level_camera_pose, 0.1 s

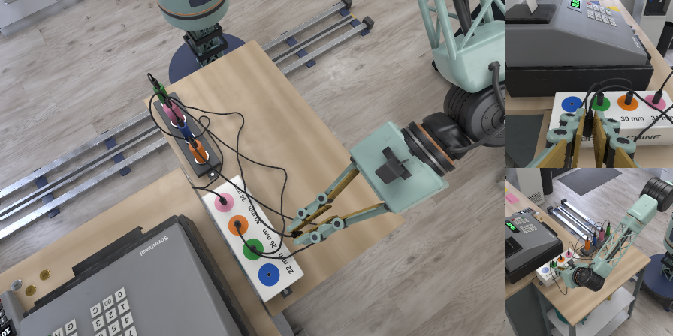R 72 558 66, -68 62 -40, -43 10 89, 12. Camera 705, -4 94 33, 100 4 0
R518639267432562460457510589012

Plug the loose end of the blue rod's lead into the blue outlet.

R514642258422538451449506586000
